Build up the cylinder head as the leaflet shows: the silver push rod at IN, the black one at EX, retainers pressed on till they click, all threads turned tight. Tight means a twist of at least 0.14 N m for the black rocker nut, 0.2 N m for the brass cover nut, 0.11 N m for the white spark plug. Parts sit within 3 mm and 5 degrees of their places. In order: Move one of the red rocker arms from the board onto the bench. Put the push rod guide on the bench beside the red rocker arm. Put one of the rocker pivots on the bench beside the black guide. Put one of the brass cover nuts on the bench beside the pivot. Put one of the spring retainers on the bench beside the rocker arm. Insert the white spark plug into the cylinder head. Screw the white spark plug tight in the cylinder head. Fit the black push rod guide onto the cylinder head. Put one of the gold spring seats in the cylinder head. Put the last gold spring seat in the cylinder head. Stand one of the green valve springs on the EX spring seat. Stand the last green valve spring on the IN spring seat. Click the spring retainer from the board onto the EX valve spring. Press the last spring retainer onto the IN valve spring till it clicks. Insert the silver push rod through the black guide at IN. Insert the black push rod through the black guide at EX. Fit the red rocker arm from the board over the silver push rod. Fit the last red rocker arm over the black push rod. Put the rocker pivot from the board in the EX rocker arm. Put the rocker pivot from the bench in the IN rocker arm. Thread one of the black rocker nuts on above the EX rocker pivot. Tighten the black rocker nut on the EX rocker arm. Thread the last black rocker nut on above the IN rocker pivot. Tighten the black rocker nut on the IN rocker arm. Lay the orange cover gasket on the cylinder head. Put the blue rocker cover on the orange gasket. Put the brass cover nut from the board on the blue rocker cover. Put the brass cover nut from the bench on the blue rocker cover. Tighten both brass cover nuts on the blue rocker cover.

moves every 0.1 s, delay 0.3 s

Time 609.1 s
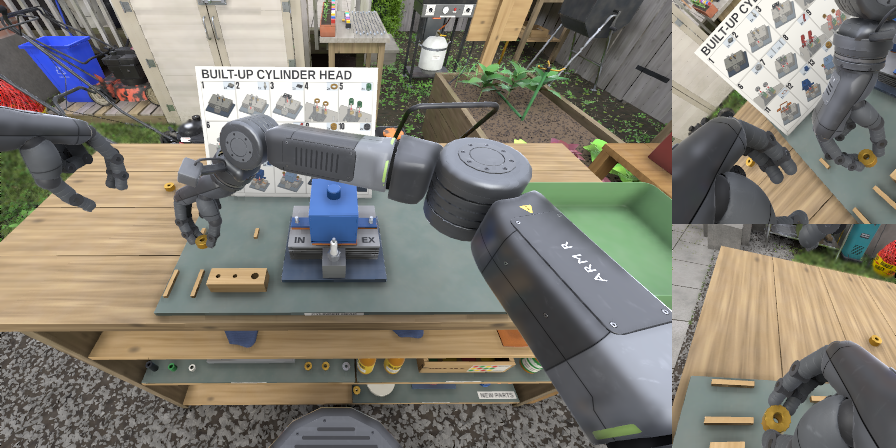C548 R441595331486594469409501542019t515528624i524561626m506562625r490543556l478542551e547552319 L416564323500600500474500403032t515477624i524430626m506429626r490460566l478461560e363545250 E500545

R558479513500522500500m500495498e561459484
R557479513500521500500e555463479
R558479513499522499500e553466475
R557480513499522499500e550471472
R556479513499522500500e547474469
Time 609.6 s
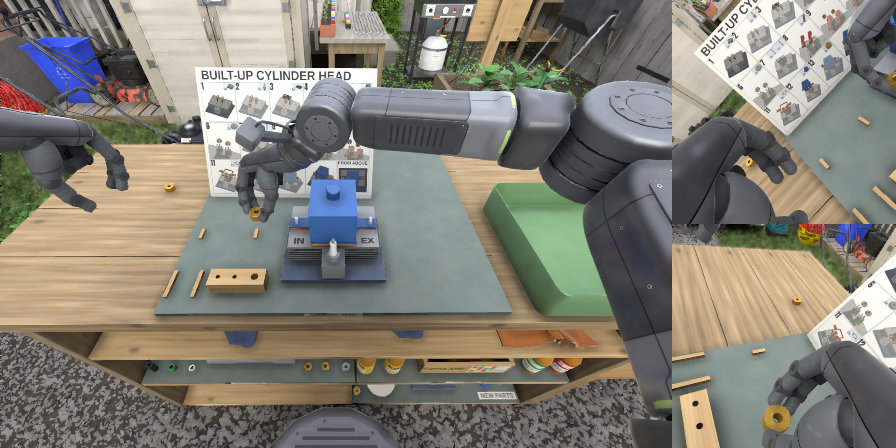C547 R470584337475594477432500574018t515528624i524561625m506562625r490543556l478542551e577537315 L416564323500600500474500403032t515477624i524430626m506429626r490460566l478461560e363545250 E500545

R557479514499522500500e545479467
R556480513499521499500e541482466
R550487512500519499500e535485468
R542497510500517499500
R526514507499511499500
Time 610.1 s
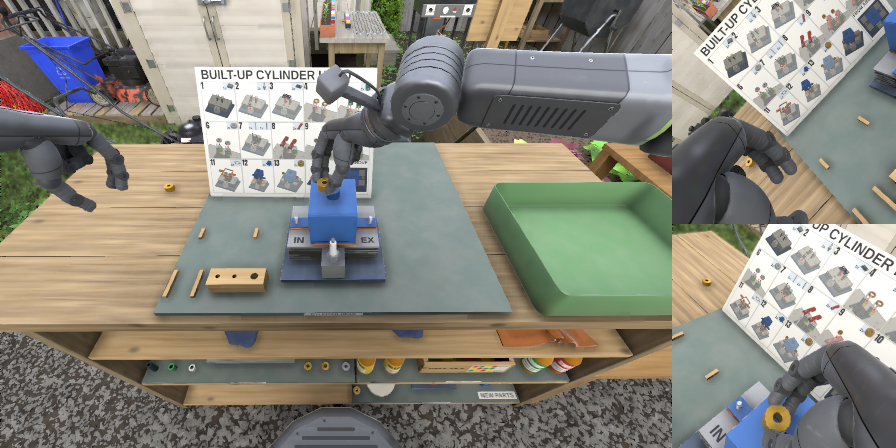C547 R497573343468594487463500593018t515528624i524561625m506562625r490543556l478542551e596530304 L416564323500600500474500403032t515477624i524430626m506429626r490460566l478461560e363545250 E500545

R514530505499506499500t502511497i499494498m500497499
R504540504
R500542503e509511496
R499540502i498493498e506508497
R499532502
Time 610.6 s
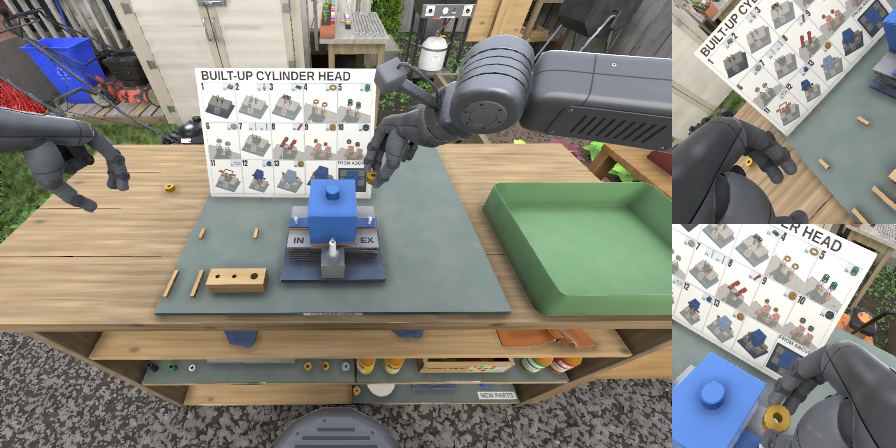C547 R516576347467594496488500599018t515528624i524561625m506562625r490543556l478542551e607531297 L416564324500600500474500403032t515477624i524430626m506429626r490460566l478461560e362545250 E500545

R499521502
R499512502
R499505502
R499502502500500500500
hold
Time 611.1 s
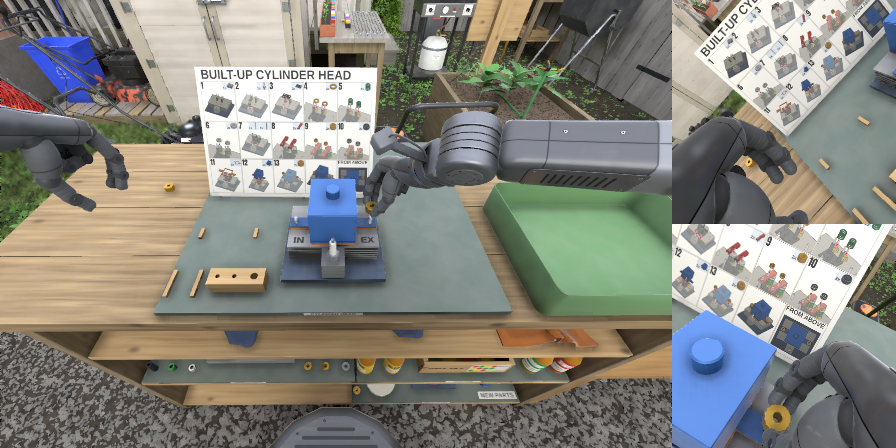C547 R517593347467594496489500599019t515528624i524562626m507562625r490543556l478542551e607538299 L416564323500600500474500403032t515477624i524430626m506429626r490460566l478461560e363545250 E500545

hold
R500503502501500499500
R500504502502500499500
R499507502501500499500
R499509502501500499500
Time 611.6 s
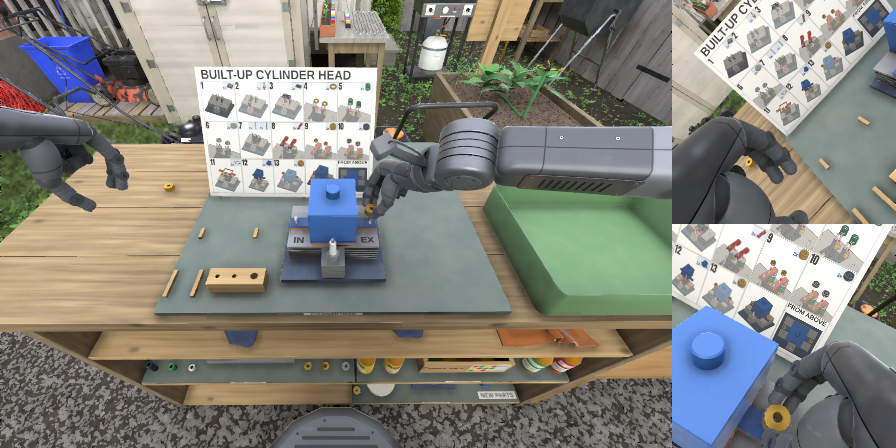C547 R517595347467594497489499599019t515528624i524562626m507562625r490543556l478542551e607539299 L416564323500600500474500403032t515477624i524430626m506429626r490460566l478461560e363545250 E500545

R499510502
R499509502
R499508502
R500506502
R500504502
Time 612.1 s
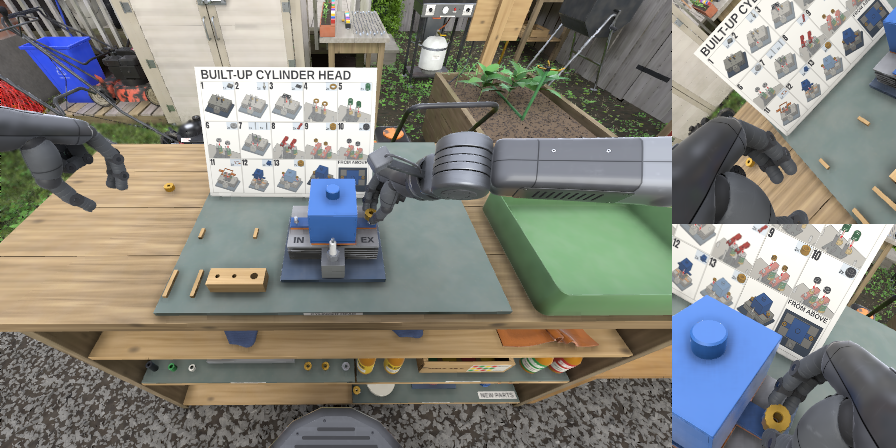C547 R517598347468595499489497599019t515528624i524562626m507562625r490543556l478542551e607541299 L416564323500600500474500403032t515477624i524430626m506429626r490460566l478461560e363545250 E500545

hold
Rt500510498
hold
L499501503
Rt501512497i499492497m499496498 L497504507500499499500
Rt501513496i499491497m499495498 L495508513500497498500t500502500i500498499m500498499
Rt501514496i498490497m500494498 L490514524500493497500
L485519535501490495500t500502500i500498500m500498500
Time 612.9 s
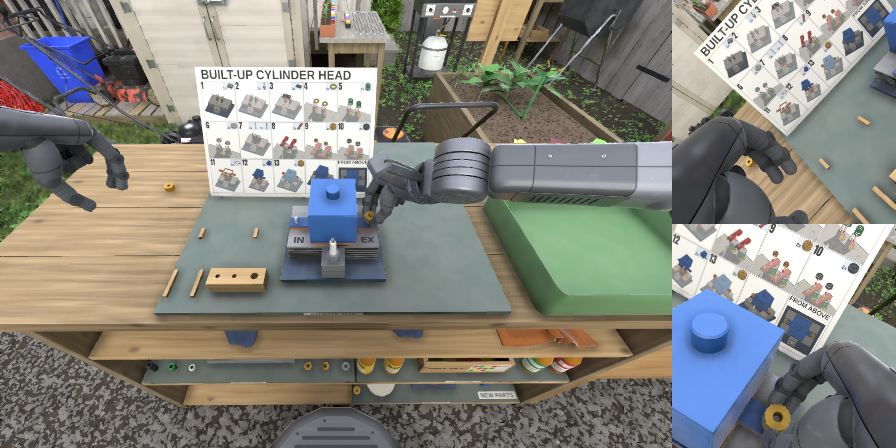C547 R517599347468595499489497599019t515528624i524562626m507562625r490543556l478542551e607542300 L416564324500600500474500403032t515477624i524430626m506429626r490460566l478461560e363545250 E500545

Ri498490497 L481525544501487494500
L478529548501485493500
L477530550501485493500
L477530551501485493500e502499506
L478530551501485493500e503497509
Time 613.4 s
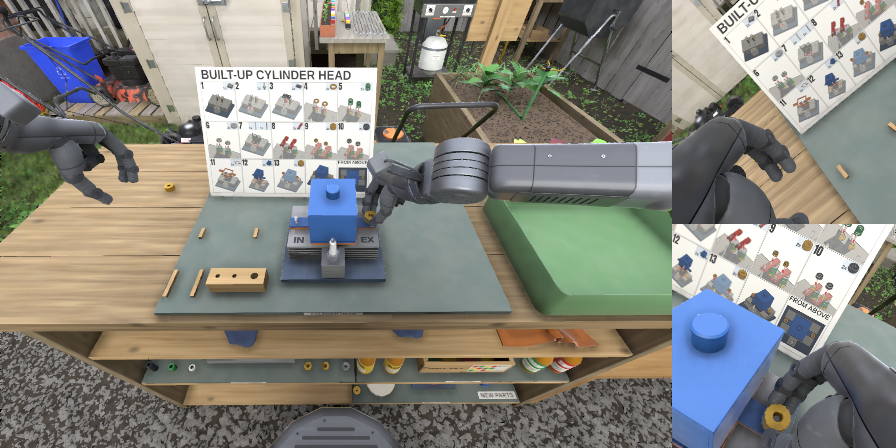C547 R517599347468595499489497599018t515529624i524562626m507562625r490543556l478542551e607542300 L410572337507600501488502401036t515479624i524427625m506427625r490460566l478461560e363544254 E500545

L477530550502485494500
L476531551501484494500
L476531552501484493500
L476531552501484493500
L475531551501485494500
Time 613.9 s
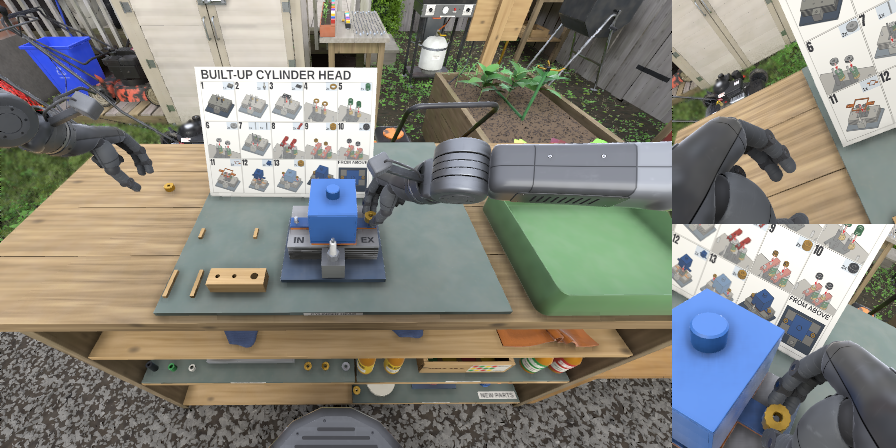C547 R517599347468595499489497599018t515529624i524562626m507562625r490543556l478542551e607542299 L398589365519598507519503402037t515479624i524427626m506427625r490460566l478461560e369542271 E500545

L476531548502486494500e511507520
L479530542502487495500
L484527530501491497500
L489524520500495499500
L493517513500497500500
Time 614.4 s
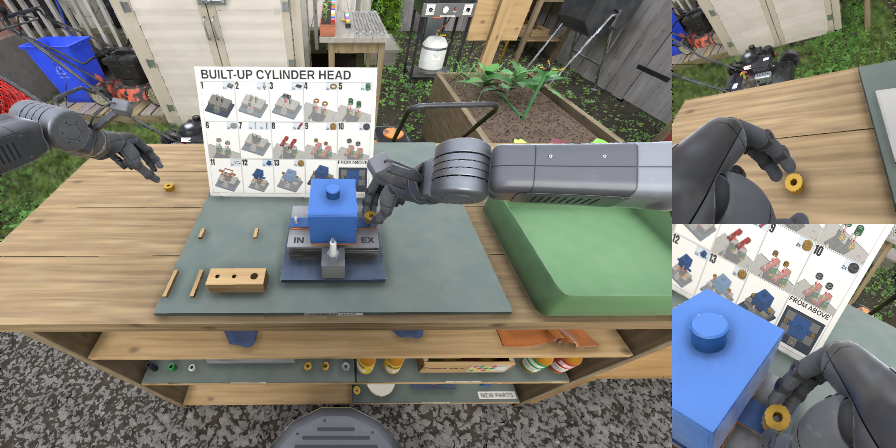C548 R517599347468595499489497599018t515528624i524561626m507562625r490543556l478542551e607542299 L387604390528595515544501410037t515479624i524427626m506427625r490460566l478461560e381548291 E500545

L495510508
L496504506
L496503505
L497502505500500500500
hold
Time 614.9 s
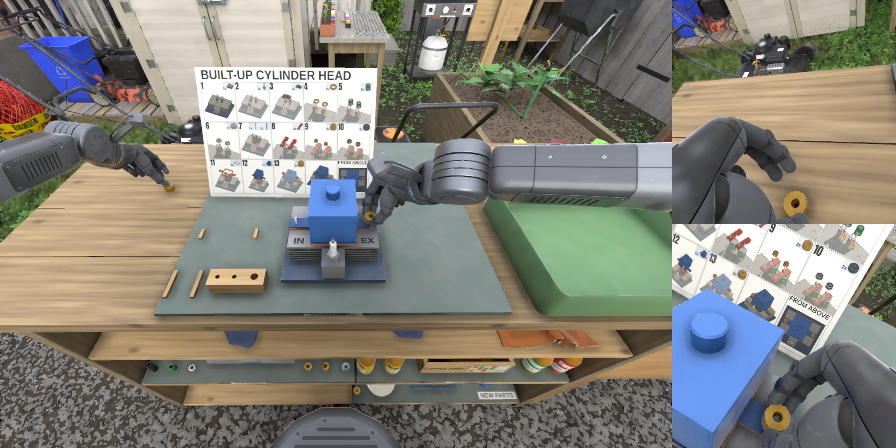C548 R517600347468595499489497599018t515528624i524561626m507562625r490543556l478542551e607542299 L384613395529594517550500414037t515479624i524427626m506427625r490460566l478461560e385553295 E500545

L496502505
L496506505
L496511506
L496516506
L496517506
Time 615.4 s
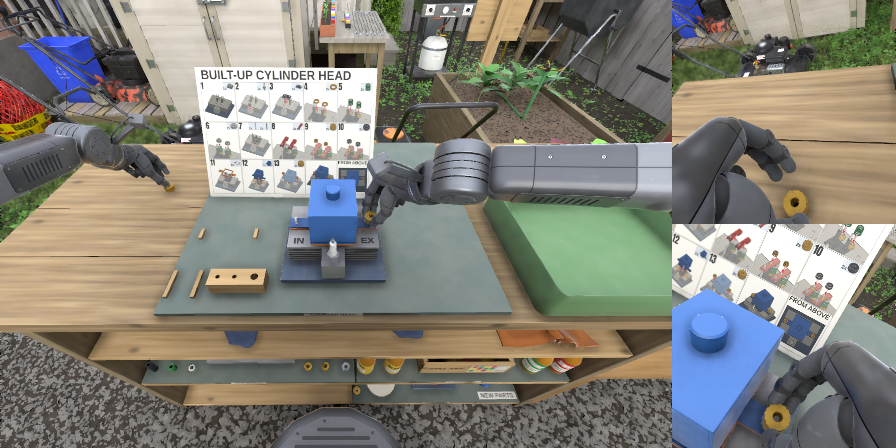C548 R517600347468595499489497599018t515528624i524561626m507562625r490543556l478542551e607542299 L384614395529594517550500414037t515479624i524427626m506427625r490460566l478461560e385554295 E500545

L496514505
L496510505
hold
hold
Rt500514496 Lt500497500i500503500m500503500
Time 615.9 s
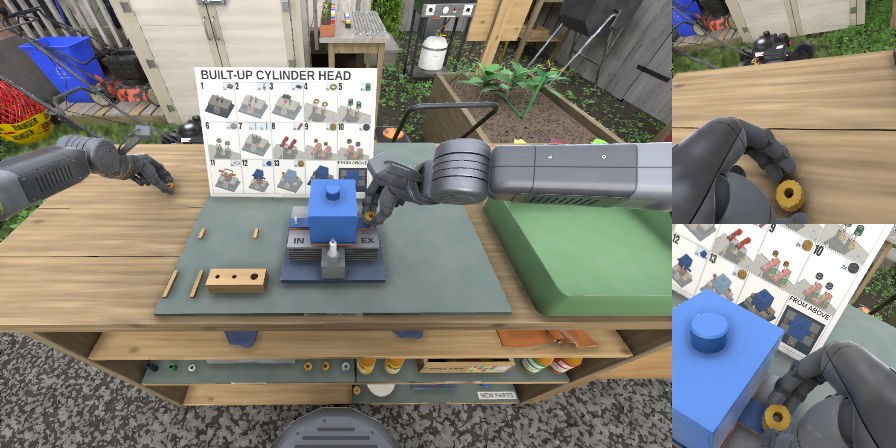C548 R517600347468595499489497599018t515528624i524561626m507562625r490543556l478542551e607542299 L385620395529594517550500414037t515479624i524427626m506427625r490460566l478461560e386557296 E500545

Lt500495500i500506500m500505500
hold
Lt500496500i500506500m500505500
Lt500497500i500506500m500505500
Lt500497500i500506500
L496503506t500496500i500506500m500505500
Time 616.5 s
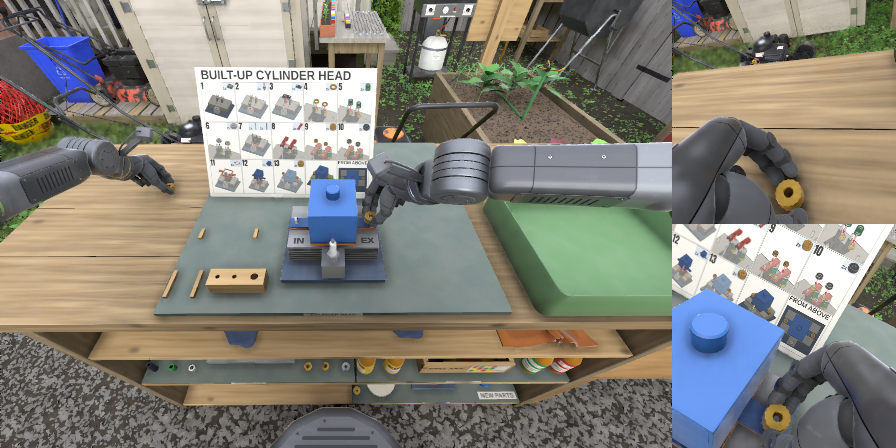C548 R517600347468595499489497599018t515528624i524561626m507562625r490543556l478542551e607542299 L384620395529594518550500414027t515474624i524433626m506431625r490460566l478461560e385557296 E500545

Lt500501500i500501499m500504500
Lm500505500
Lt500495499i499504499m500501500
Lt501488497i499507499m500502499r500500497l501500498
Lt501483496i499509498m499504498
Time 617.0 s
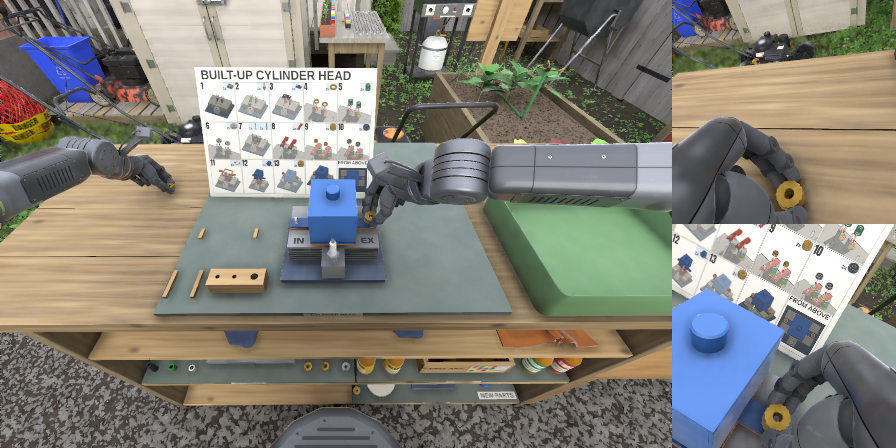C548 R517600347468595499489497599018t515528624i524561626m507562625r490543556l478542551e607542299 L384620396529594518550500414021t515474625i524438625m507437625r490460566l478461560e386557296 E500545

Lr500500497l501500497
L496502505i498509497m499505498r500500497l501500497
Lr500500497
Lr500500497l500500498
Lt502490498i499507498m500503499r500500497l500500498
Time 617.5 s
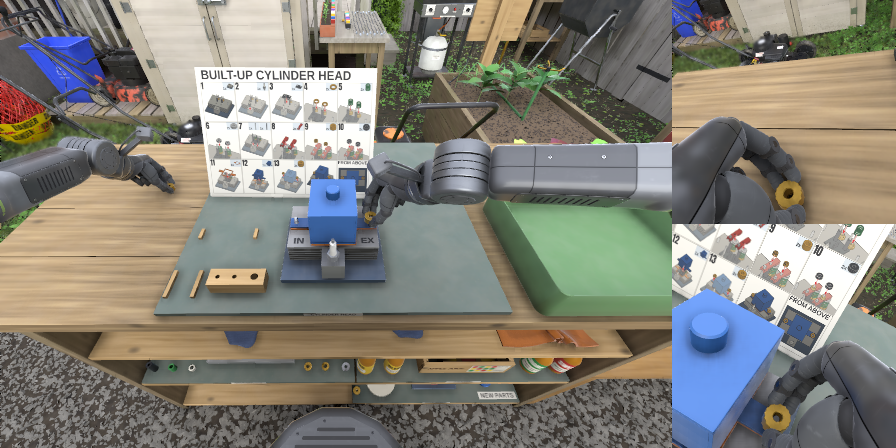C548 R517600347468595499489497599018t515528624i524561626m507562625r490543556l478542551e607542299 L384620396529594517550500414018t515471624i525439626m506437625r490460563l479461556e386557296 E500545

Ll500499498
Lr500499497l500499498
L496501506i498507498l500499498
L496498506
L496494506
L497486505t501489497r500499499l500499499
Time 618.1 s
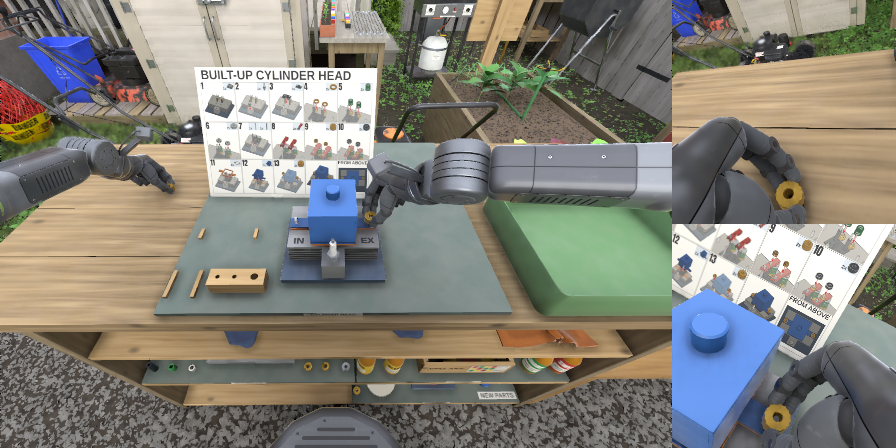C548 R517600347468595499489497599018t515528624i524561626m507562625r490543556l478542551e607542299 L384620395529594517550500414018t515472625i525439626m506437625r490460558l479460553e385557296 E500545

L500479503e481474479
L510476498500501500500
L521477492499502500500r499498499
L533482485499502500500
L544486479499503500500
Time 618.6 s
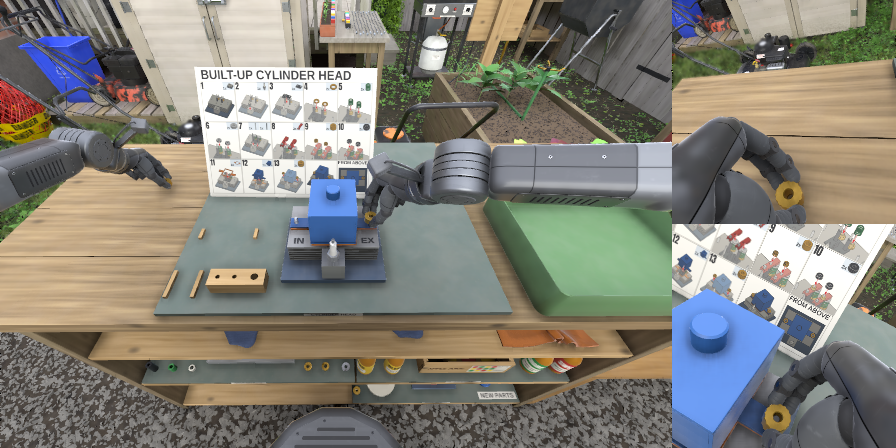C548 R517599347468595499489497599018t515528624i524561626m507562625r490543556l478542551e608542299 L386613395529594518550500414018t515472624i524439626m506437625r490459556l478459551e384551293 E500545

L549489476500503499500e480478468
L551490475500503499500t502488497i499509497m500504499
L551491475499503499500t502486496i498510497m500505498
L553490475499503500500t502485496
L551490476499503500500e492488485
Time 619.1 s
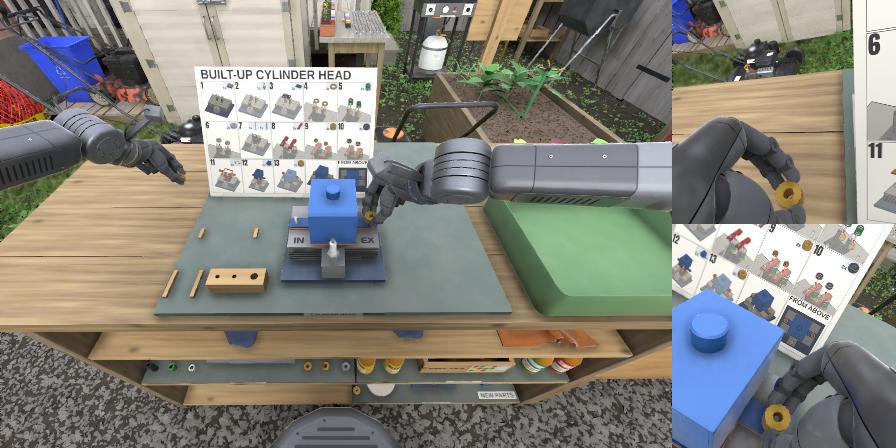C548 R517599347468595499489497599018t515528624i524561626m507562625r490543556l478542551e607542299 L407603383530594517547501412018t515472624i524439626m506437625r490457556l478459551e379542286 E500545

L552490475499503499500e495488489
L550491475499503499500e498486492
L551491475499503500500
L551491476499503500500
L551490475499503500500t501488497i499509497m500503499
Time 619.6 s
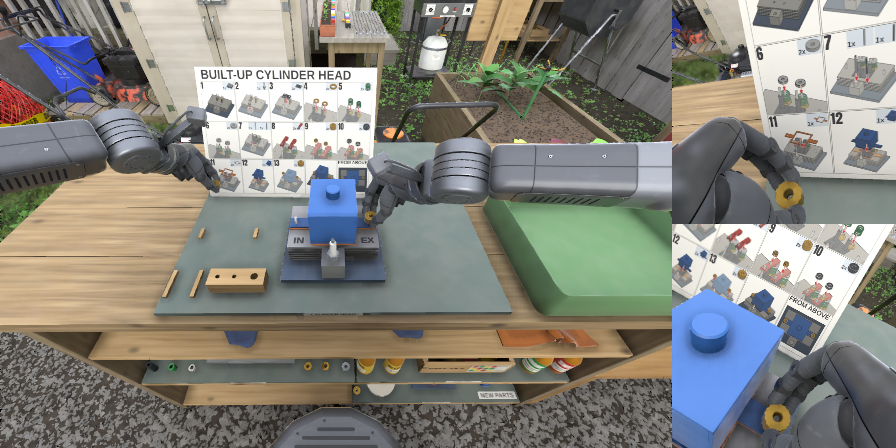C548 R517599347468595499489497599018t515528624i524561626m507562625r490543556l478542551e607542299 L432598370531594515543500410018t515471624i524439626m506437625r490457556l478459551e379538286 E500545

L551490475499503500500t502486496m500504498e512483507
L551491475500503499500t502488497m500503499e518478509
L546495478500503499500t502489497i498508497e520481510
L539500481499502500500t502490497
L526507488t502489497
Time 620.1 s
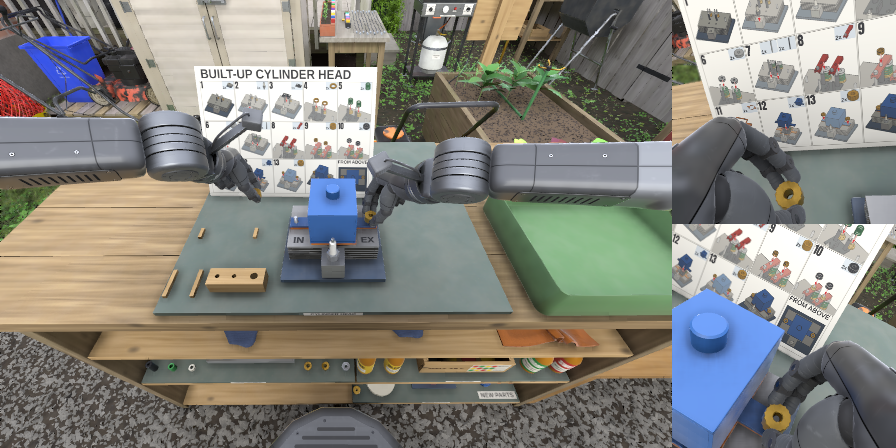C548 R517599347468595499489497599018t515528624i524561626m507562625r490543556l478542551e607542299 L462591354531594513537500407018t515471624i524440626m506437625r490457556l478459551e390530295 E500545

L515511494499501500500
L506511499
L501509501
hold
hold
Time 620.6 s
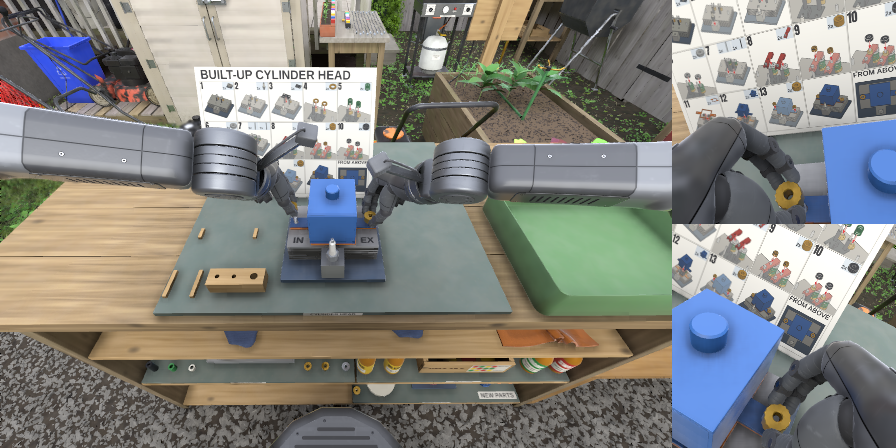C548 R517599347468595499489497599018t515528624i524561626m507562625r490543556l478542551e607542299 L477593346532594512535500406018t515472624i523440626m506437625r490457556l478459551e397529301 E500545

hold
L501502503
Rt499513496m499495498 L502504503500500501500
L501506503
L500508503
L500509503
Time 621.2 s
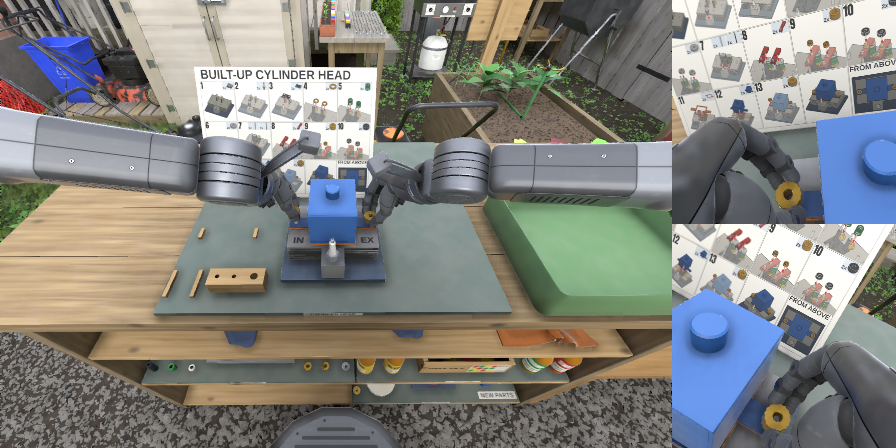C548 R517599347468595499489497599018t515528624i524562626m507562625r490543556l478542551e607542299 L478595346532594512535500406018t515472624i523440626m506437625r490457556l478459551e398530302 E500545

L500509502
L500508502
L500507502
hold
hold
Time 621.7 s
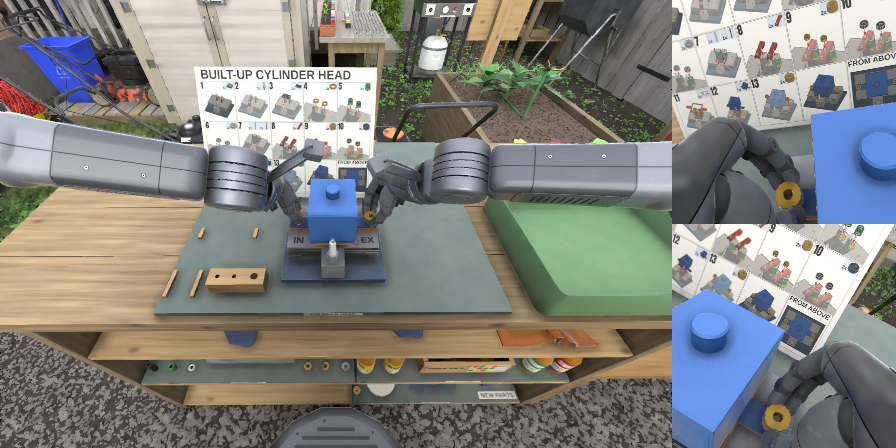C548 R517599347468595499489497599018t515528624i524561626m506562625r490543556l478542551e607542299 L478598346531594512535501406018t515472624i523440626m506437625r490457556l478459551e399532303 E500545

R499502501498512501500t500515496i498489496 L499503502500512499500t502485497i499510497m500504499e485494487
R499502500497525502500t500516496i498488496m500494498 L498504502499525499500t502483495i498511496m500505498
R499502499498533501500e486491510 L498504502499534499500t502482495
R499502499499536500500 L499504503499536499500i498512496
R498502499500534500500 L499504503499534500500t501483495
